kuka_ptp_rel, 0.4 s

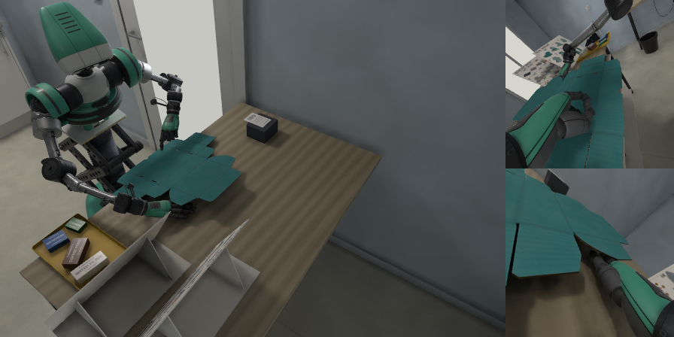R joints 68 32 -46 53 93 -52 -54, 713 -201 789, 18 21 -96, 63 73 28, 29, tips 56 104 74, 27 143 97, 4 153 102, -18 145 98, -39 120 88. L joints 22 51 -17 133 71 -65 -17, 416 103 844, 9 -19 -98, -46 86 -21, 0, tips 33 -78 94, 29 -110 121, 5 -40 64, -10 -38 59, -22 -37 55. Torso joints 179. Base. Camera 1517 -764 1931, -42 59 -69, 82 57 -1

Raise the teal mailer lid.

R: PTP_REL {A1 -0.02, A2 0.04, A3 0.00, A4 0.08, A5 -0.02, A6 0.01, A7 0.05}
L: PTP_REL {A1 2.03, A2 -11.04, A3 -8.68, A4 -0.65, A5 -26.44, A6 2.19, A7 18.16}
